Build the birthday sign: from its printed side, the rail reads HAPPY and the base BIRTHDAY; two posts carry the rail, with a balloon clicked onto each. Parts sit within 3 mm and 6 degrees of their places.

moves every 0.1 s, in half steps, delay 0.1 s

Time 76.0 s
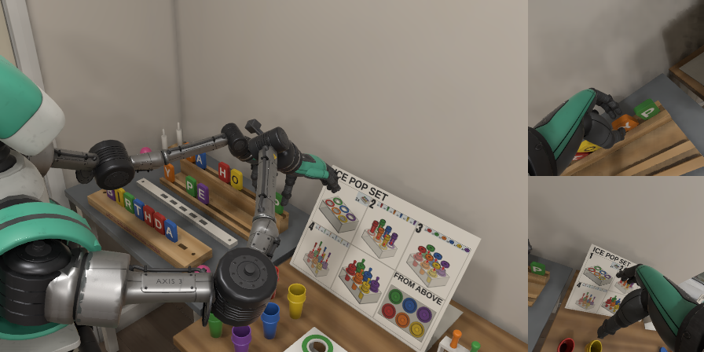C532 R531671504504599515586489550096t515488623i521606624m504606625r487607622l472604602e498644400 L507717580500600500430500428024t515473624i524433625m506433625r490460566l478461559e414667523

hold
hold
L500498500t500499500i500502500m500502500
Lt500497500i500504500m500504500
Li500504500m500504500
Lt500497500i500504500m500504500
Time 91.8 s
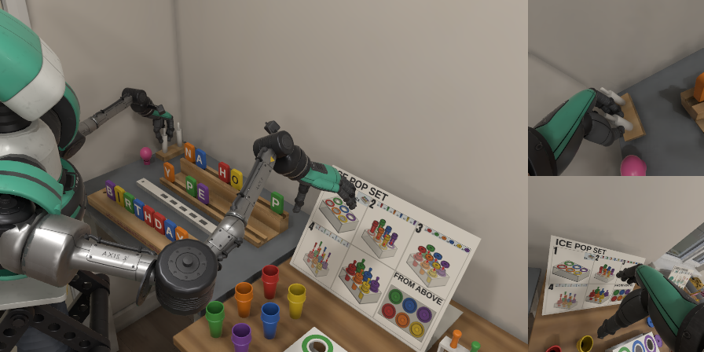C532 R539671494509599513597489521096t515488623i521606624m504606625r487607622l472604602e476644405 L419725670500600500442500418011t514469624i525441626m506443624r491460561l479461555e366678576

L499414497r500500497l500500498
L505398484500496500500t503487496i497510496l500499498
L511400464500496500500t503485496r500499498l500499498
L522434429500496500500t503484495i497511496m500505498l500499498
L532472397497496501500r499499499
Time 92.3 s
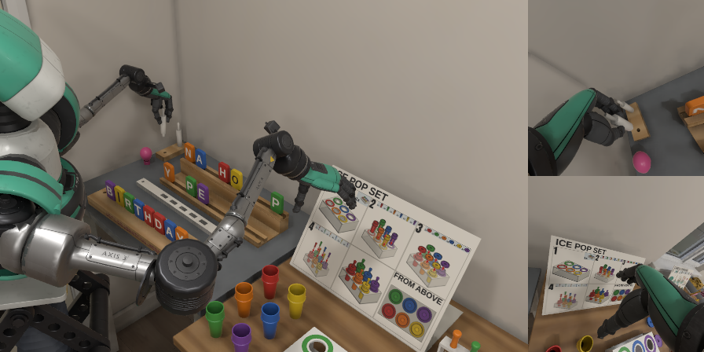C532 R539671494509599513597489521096t515488623i521606624m504606625r487607622l472604602e476644405 L420704665500600501444501417011t515468624i524441626m506443624r491460558l479460553e362676576

L536496381497496501500r499499499l500499499e473540450
L537500379m500504498e475536451
L538502377498498499500
L538502377497496501500r500499499
L538500377497496501500
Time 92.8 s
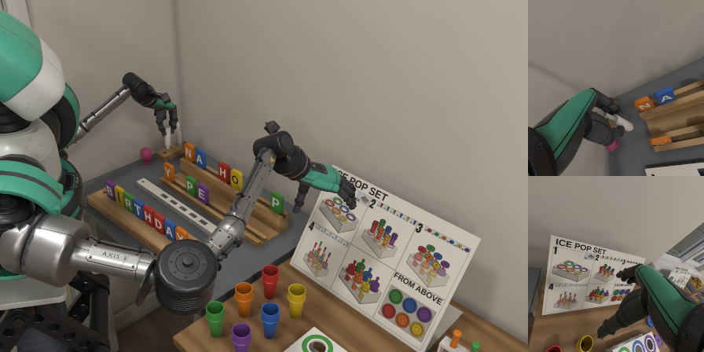C532 R539671494509599513597489521096t515488623i521606624m504606625r487607622l472604602e476644405 L430702632500600501447501415011t515468624i524441626m506443624r490459557l478459551e355687562

L540500378
L540502378497498501500
L538502377499496502500
L538500377e503514476
L538500377498498499500i497512495r500499499e508512479
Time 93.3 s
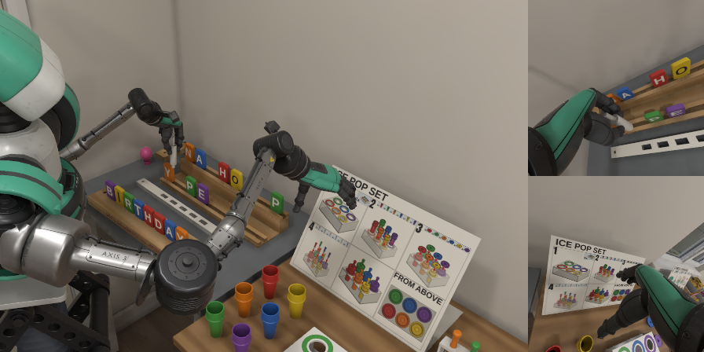C532 R539671494509599513597489521096t515488623i521606624m504606625r487607622l472604602e476644405 L439702602500600501450501413011t515468624i524441626m506443624r490458556l478459551e355692553

L540500378497498501500e518514483
L540500378497496501500e529516485
L540500378e536516488
L538500377498496499500e542518486
L538498377
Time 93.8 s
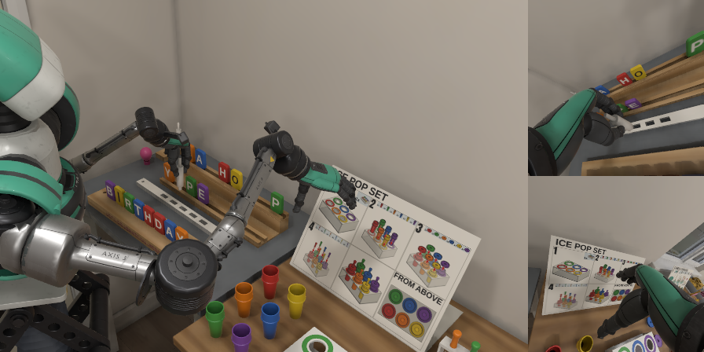C532 R539671494509599513597489521096t515488623i521606624m504606625r487607622l472604602e476644405 L448703571500600500453500412011t515468624i523441626m506443624r490457556l478459551e362696549

L539498380499498502500
L539500380499498502500
L539500380i498513495m500503499e566530414
L538500377498496499500e560532365
L536502381e547520359
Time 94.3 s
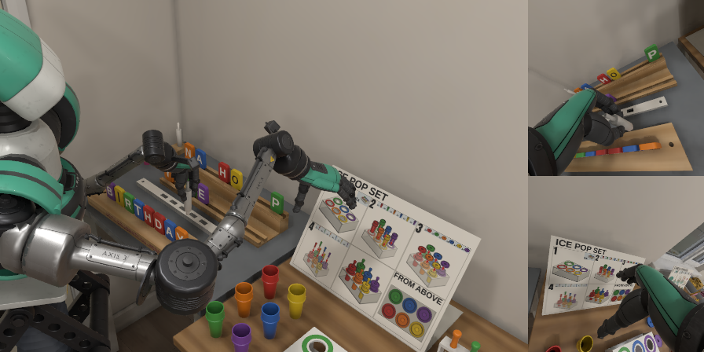C532 R539671494509599513597489521096t515488623i521606624m504606625r487607622l472604602e476644405 L458703541500600500456500410011t514468624i524441626m506443625r490457556l478459551e377702533

L525524405500498500500e517506406
L515548436500498500500
L504564472
L499562494
L495546504
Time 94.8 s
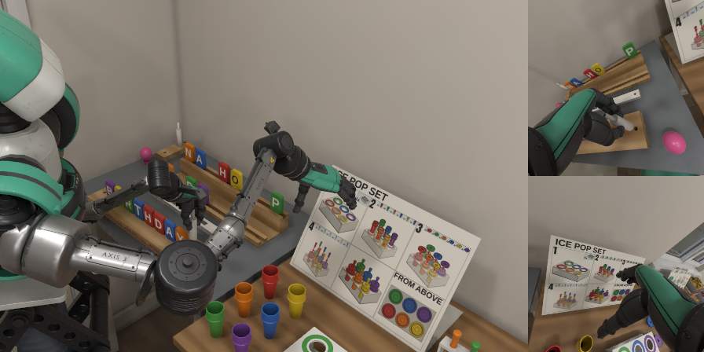C532 R539671494509599513597489521096t515488623i521606624m504606625r487607622l472604602e476644405 L462712526500600500457500410011t514468624i524441626m506443625r490457556l478459551e377703520

L496530502
L498514499
hold
L500500500
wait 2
L498506503504498498500
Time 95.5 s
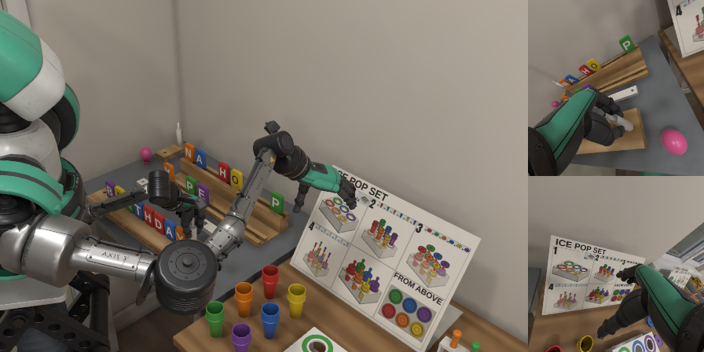C532 R539671494509599513597489521096t515488623i521606624m504606625r487607622l472604602e476644405 L461718527500600500457500410011t514468624i524441626m506443625r490457556l478459551e373703520

L496510507508500495500
L496512507508500495500t504485496i497514495
L498510503
hold
hold
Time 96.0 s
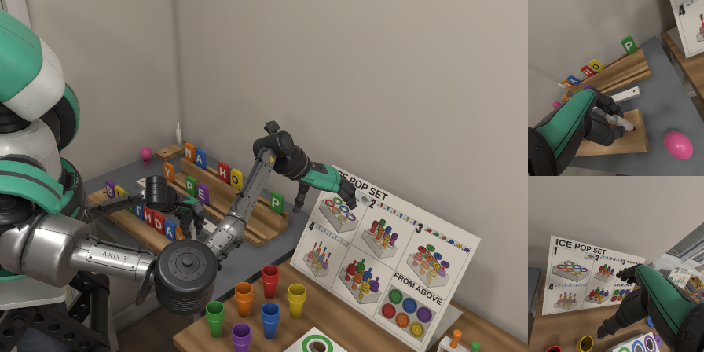C532 R539671494509599513597489521096t515488623i521606624m504606625r487607622l472604602e476644405 L461720528503600504457505410011t515469624i524442626m506443625r490457556l478459551e370703522

L500500500
hold
hold
L498502499i497513495m500502500
L498504499498500499500
L498506499
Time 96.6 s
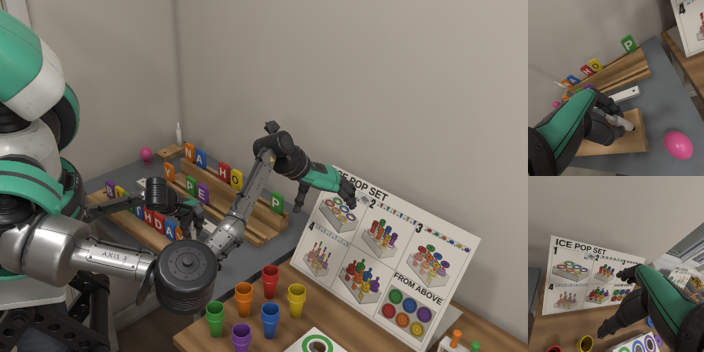C532 R539671494509599513597489521096t515488623i521606624m504606625r487607622l472604602e476644405 L461721528503600504457505410011t515469624i524442626m506443625r490457556l478459551e370703522

L500506500
L499506502
L498508503
L499508502
L500510500
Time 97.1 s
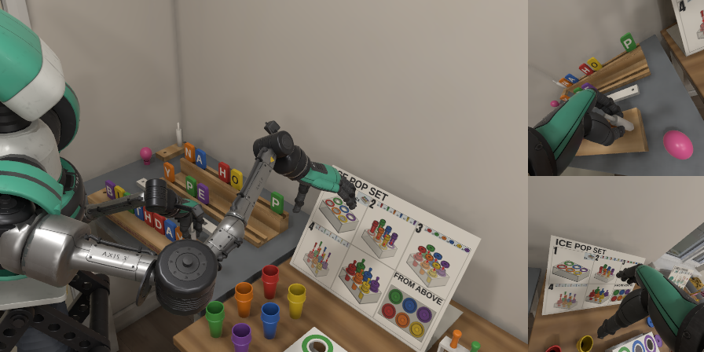C532 R539671494509599513597489521096t515488623i521606624m504606625r487607622l472604602e476644405 L460722528504600503458504410011t515469624i523442626m506443625r490457556l478459551e369703522

L500512500
L500514500500500500500
hold
hold
hold
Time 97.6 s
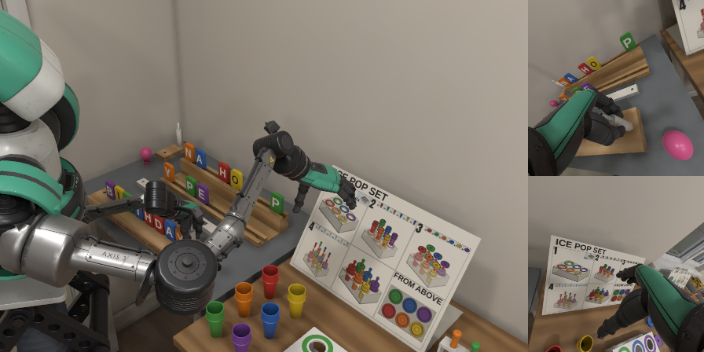C532 R539671494509599513597489521096t515488623i521606624m504606625r487607622l472604602e476644405 L461724528504600503458505410012t515469625i523442626m506442626r490457556l478459551e368703522

L498498499
L498490499
L500484500
L502482501
L500488500
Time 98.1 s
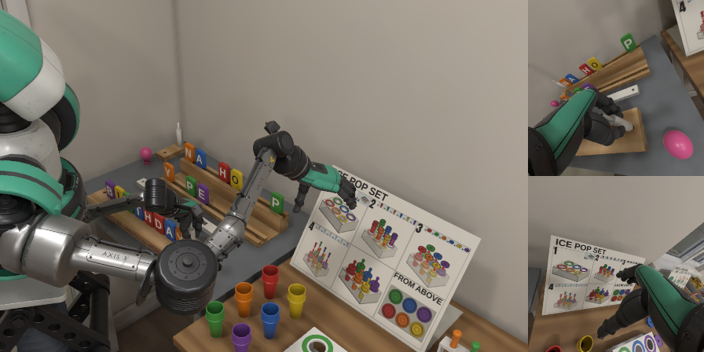C532 R539671494509599513597489521096t515488623i521606624m504606625r487607622l472604602e476644405 L460722528504600503458504410012t515469625i523442626m506442626r490457556l478459551e368703522

L500494500
Lt502485495m500504498
hold
hold
L502502497502500504500
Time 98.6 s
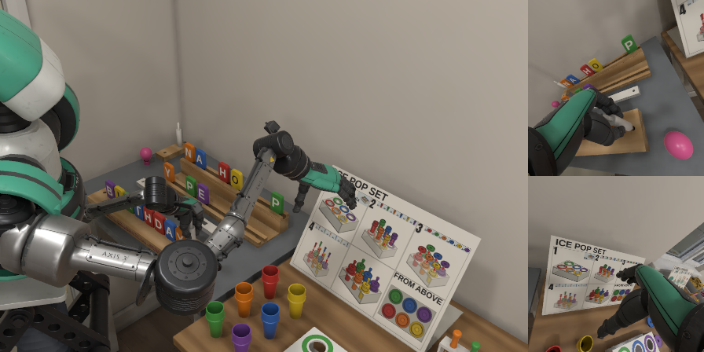C532 R539671494509599513597489521096t515488623i521606624m504606625r487607622l472604602e476644405 L460720528504600503458504410012t515469624i523442625m506442626r490457556l478459551e369703521

L503504495506500506500
L505506496506500506500
L501508498
L500508500
L499508502
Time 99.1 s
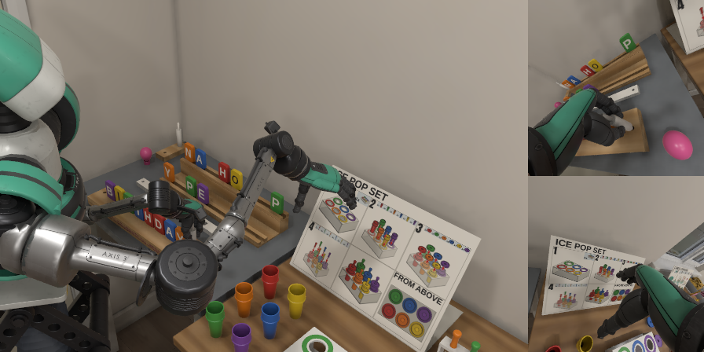C532 R539671494509599513597489521096t515488623i521606624m504606625r487607622l472604602e476644405 L461722527500600506457506410012t515469624i523442625m506442626r490457556l478459551e371703521

L499508502
L498508503
L499508502
L500508500
L501508498t501485495
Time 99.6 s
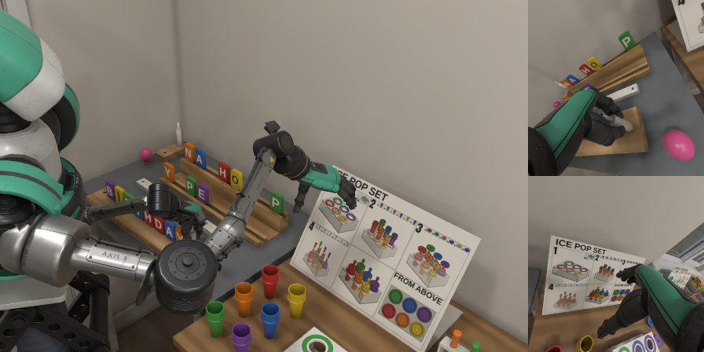C532 R539671494509599513597489521096t515488623i521606624m504606625r487607622l472604602e476644405 L461724528500600506457506410012t515469624i523442625m506442626r490457556l478459551e370703521

L500506500
L500504500
hold
hold
hold
L498506499e499500509
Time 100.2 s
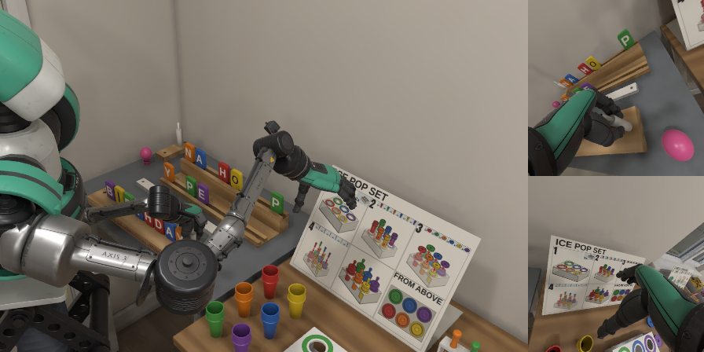C532 R539671494509599513597489521096t515488623i521606624m504606625r487607622l472604602e476644405 L461725528500600506457506410012t514469624i523443625m506442626r490457556l478459551e370703521

L498512499t502489497i499509497m500503499
Lt501496499i500503499m500501499
L500504500t500501500i500499500m500499500
Lt500501500i499498500m500499500
Lt500502500i499498500m500498500
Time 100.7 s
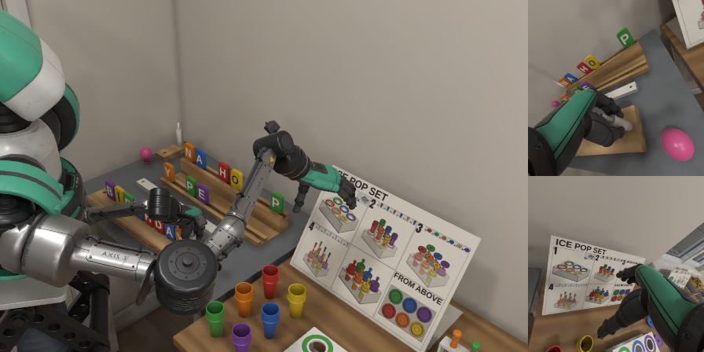C532 R539671494509599513597489521096t515488623i521606624m504606625r487607622l472604602e476644405 L461727528500600506457506410013t514470624i524442626m506441625r490457556l478459551e370703522

Lt500502500i499498500m500497500
Lt500505500i500493500m500492500r500501501l500501501
Lt501509500i500488500m500488500r500501502l500501504
Lt501506500i501490500m500491500r500502506l500501503
Lt501502500r500501504l501501506
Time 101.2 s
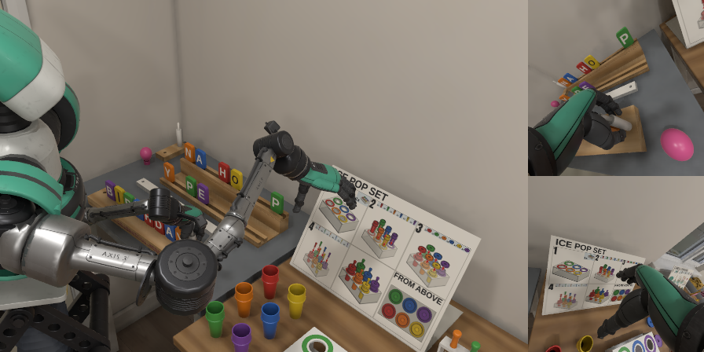C532 R539671494509599513597489521096t515488623i521606624m504606625r487607622l472604602e476644405 L461727528500600506457506410031t514478624i523432626m506431626r490458557l478460553e369703522

hold
Lr500500502l501501504
L500496500l500500502
L500482500r500500502
L500464500r500500502l500500501
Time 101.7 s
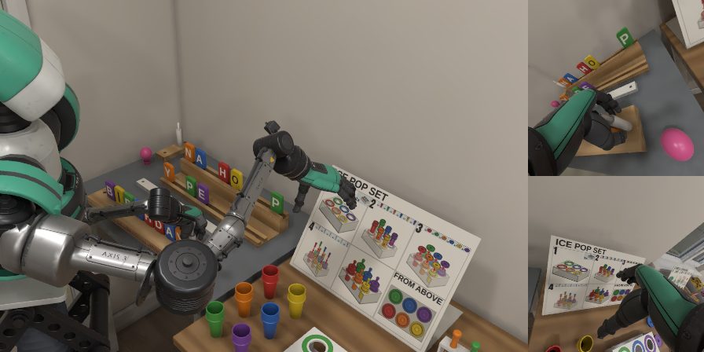C532 R539671494509599513597489521096t515488623i521606624m504606625r487607622l472604602e476644405 L461726528500600506457506410035t515478624i524428626m506428626r490459563l478461559e370703522

L500446500r500500502
L501434503r500500502
L499428513r500500502
L494432532497500501500
L485456569
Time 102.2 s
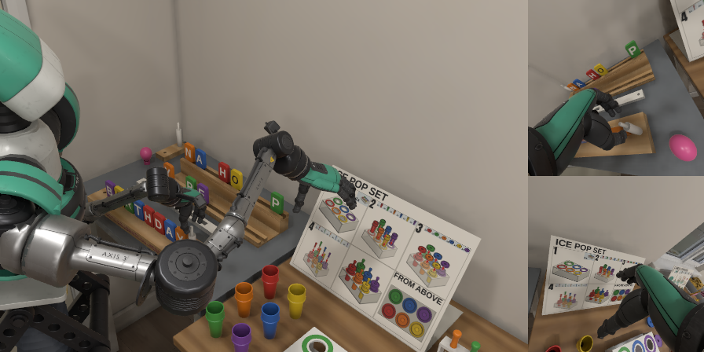C532 R539671494509599513597489521096t515488623i521606624m504606625r487607622l472604602e476644405 L461712529501600506457506410035t515478624i524428626m506428626r490459566l478461560e374703522

L479482603e479498544
L475498621e466494550
L474500626e465490558
L473498625498500499500e466488557
L474500623e472488548
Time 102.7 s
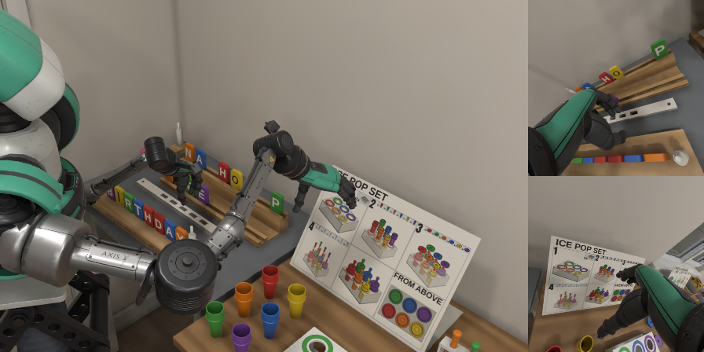C532 R539671494509599513597489521096t515488623i521606624m504606625r487607622l472604602e476644405 L455708559500600504457504410035t515478624i524428626m506428626r490459566l478461560e369702534

L475500621e476488537
L474500623500498500500e483488534
L474498623
L475500624
L477500623500500500500
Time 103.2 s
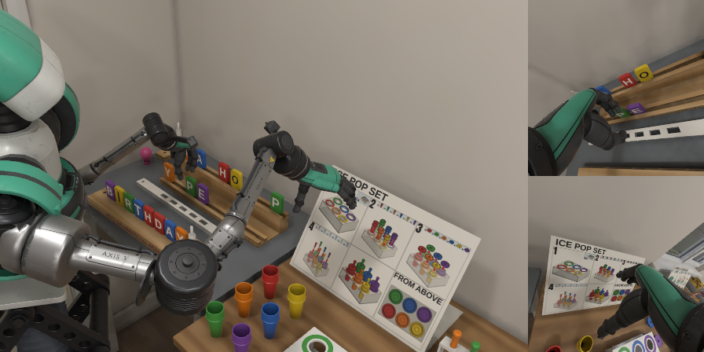C532 R539671494509599513597489521096t515488623i521606624m504606625r487607622l472604602e476644405 L448708590500600503457502410035t515478624i524428626m506428626r490459566l478461560e365699544

L474500623
L474500623
L474500623e502480549
L475500621500500500500e506476551
L477500623e512474552
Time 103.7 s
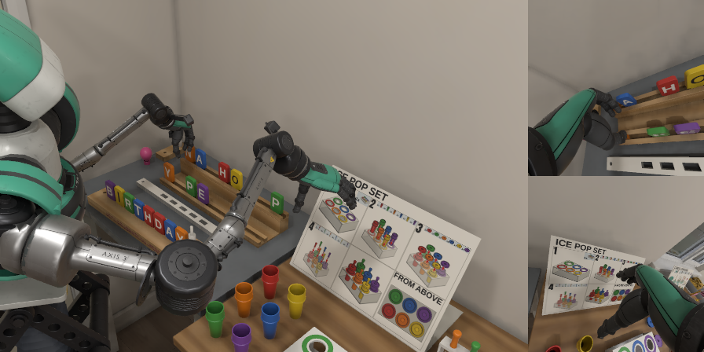C532 R539671494509599513597489521096t515488623i521606624m504606625r487607622l472604602e476644405 L442708622500600502457501410035t515478624i524428626m506428626r490459566l478461560e366694555

L477502623e516470553
L477502623
L475502621500500500500
L475502621
L477502623
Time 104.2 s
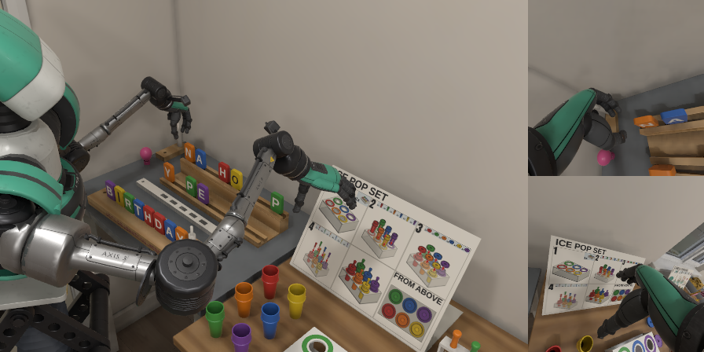C532 R539671494509599513597488521096t515488623i521606624m504606625r487607622l472604602e476644405 L436708653500600500457500410035t515478624i524428626m506428626r490459566l478461560e372685570

L477500623
L478502621500500500500
L480508610
L486516579
L491522544
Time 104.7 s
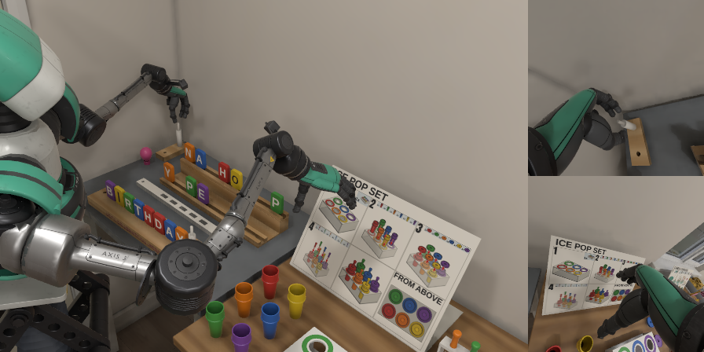C532 R539671494509599513597488521096t515488623i521606624m504606625r487607622l472604602e476644405 L431709681500600499457499410035t515478624i524428626m506428626r490459566l478461560e382668584

L496518517
hold
hold
hold
hold
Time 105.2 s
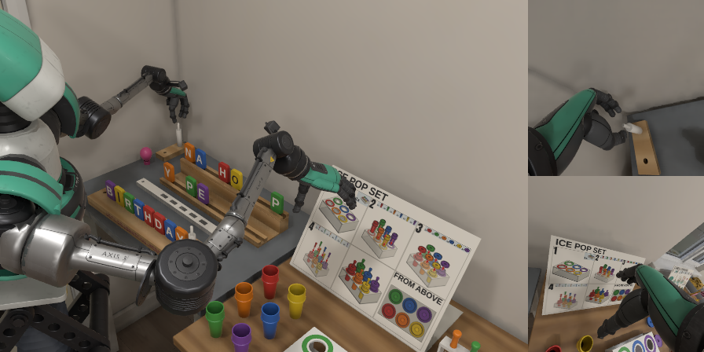C532 R539671494509599513597489521096t515488623i521606624m504606625r487607622l472604602e476644405 L430711683500600500457500410035t515478624i524428626m506428626r490459566l478461560e384667585

L498514499
L496528500
L496540500
L497542501
L500546500
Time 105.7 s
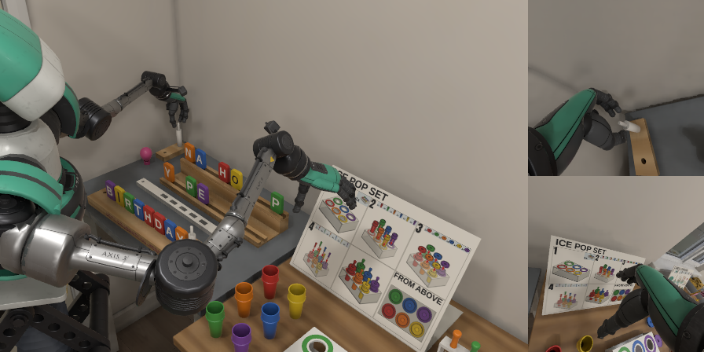C532 R539671494509599513597489521096t515488623i521606624m504606625r487607622l472604602e476644405 L429717683500600500457500410035t515478624i524428626m506428626r490459566l478461560e384667584

L501544498
L501538498
L498530499t500497500i500504500m500503500
L498518499t500495500i500506500m500506500
Li500506500
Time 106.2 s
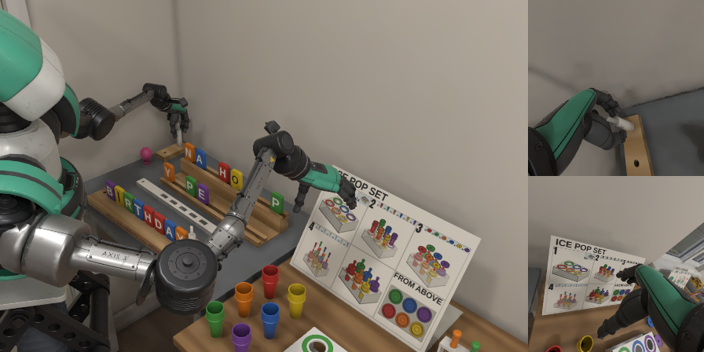C532 R539671494509599513597489521096t515488623i521606624m504606625r487607622l472604602e476644405 L429727683500600500457500410029t515476624i524432626m506431626r490459566l478461560e387667584

L500500500t500496500i500506500m500506500
Lt500496500i500506500m500506500
Lt500496500i500506500m500506500
Lt500496500i500506500m500506500
Lt500496500i500506500m500506500
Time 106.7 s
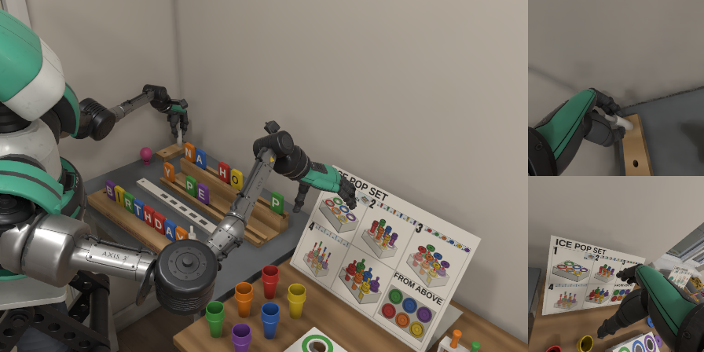C532 R539671494509599513597489521096t515488623i521606624m504606625r487607622l472604602e476644405 L429727683500600500457500410015t515470624i524440626m506440626r490459566l478461560e387667584

Lt500501500i500501500m500506500
Lt500497499i499503499m500502499
Lt501490498i499505498m500503498r500500499l500500499
Lt501485496i499507498m500503497r500500497l501500497
L500496500m500504497
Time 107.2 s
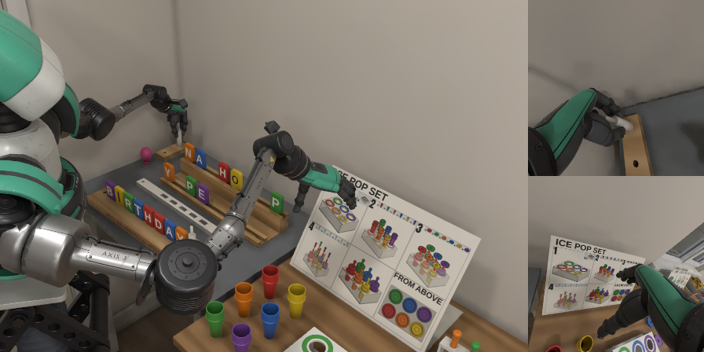C532 R539671494509599513597489521096t515488623i521606624m504606625r487607622l472604602e476644405 L429727683500600500457500410012t515470625i524442626m506443626r490459565l479461559e387667584

L500484500i498508497m500506497r500500497l501499497
L500466500r500500497l501500497
L499440502500502500500t502487497i498509497l500500498
L498416499498504499500t502486496r500500497l500500498
L492398490498506499500t502485496l500500498
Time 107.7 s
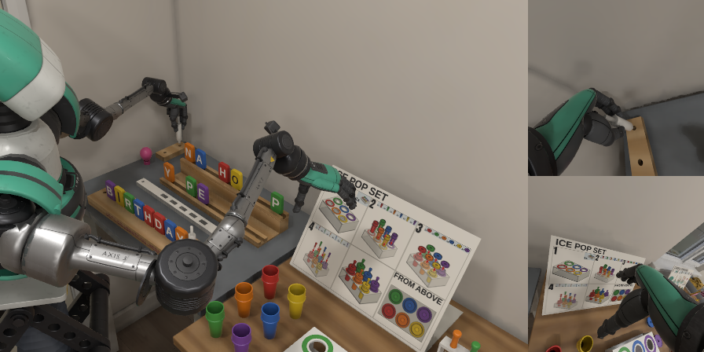C532 R539671494509599513597489521096t515488623i521606624m504606625r487607622l472604602e476644405 L429716683500600500456500410011t515469625i524442626m506443625r490460560l479460555e384667584

L484398473500508500500t502484495i498510497m500507497r500499497l500499498
L465430442500510500500t502483495l500499498
L447468412498512499500r499499498l500499498
L435494394497512501500r499499498
L431498392497510501500i497510496m499508497l500499499
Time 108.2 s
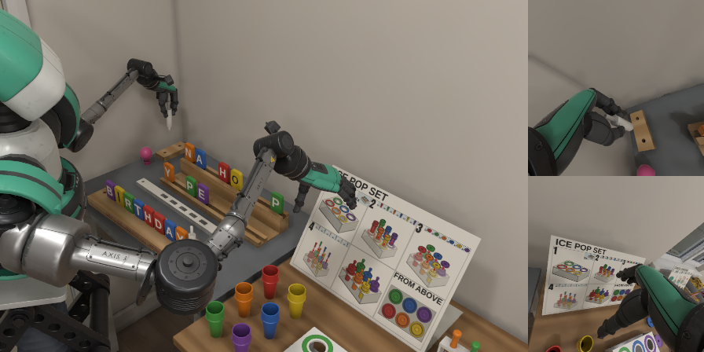C532 R539671494509599513597489521096t515488623i521606624m504606625r487607622l472604602e476644405 L420702667500600501448501414011t515469624i525442626m507443625r490459557l478459552e367678576

L433500393497510501500
L433502393497510501500
L435502394497512501500
L436500393497512501500
L436500393497512501500
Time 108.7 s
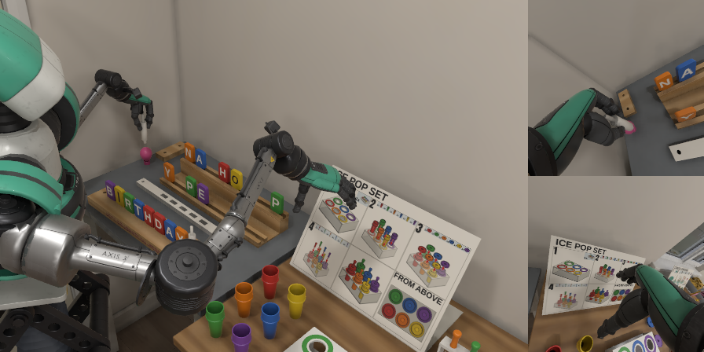C532 R539671494509599513597489521096t515488623i521606624m504606625r487607622l472604602e476644405 L404702640501600501441501419011t515469625i524442626m506443625r490458556l478458551e352690555

L434500392497512501500
L434502392497512501500
L436502393497510501500
L437502394497510501500
L441504396497512501500
